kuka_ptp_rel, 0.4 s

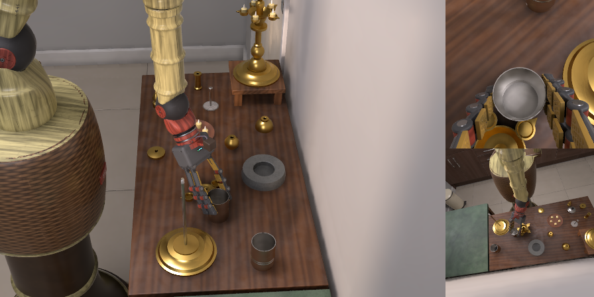R joints -12 19 60 99 -128 32 -2, 495 -17 836, 42 -33 -85, -61 -79 1, 56. Torso joints 341. Camera 570 -1107 1980, -4 75 -66, 100 6 1

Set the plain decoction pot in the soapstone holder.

PTP_REL {A1 -0.16, A2 -4.43, A3 -3.50, A4 5.20, A5 2.94, A6 -1.64, A7 -4.44}
GRIP(44.3)
